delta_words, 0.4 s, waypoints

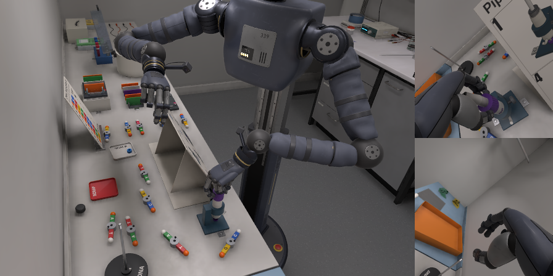R -105 474 760, -5 82 -57, 29 -54 -79, 31, tips 15 23 124, 24 70 126, 6 70 125, -10 40 66, -21 39 59. L 80 754 785, 0 100 1, 96 0 28, 28, tips 14 -26 124, 24 -68 125, 6 -69 125, -10 -43 56, -22 -42 51. Base. Camera 902, 3 57 82, 100 -6 0

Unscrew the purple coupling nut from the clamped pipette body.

R left 1 near 1 tipaway 0 close 1t500500500i500500500m500500500r500500500l500500500 L left 2 down 2 ccw 51 close 14t506465486i497519494m500517493r500500500l500500500 B501500500
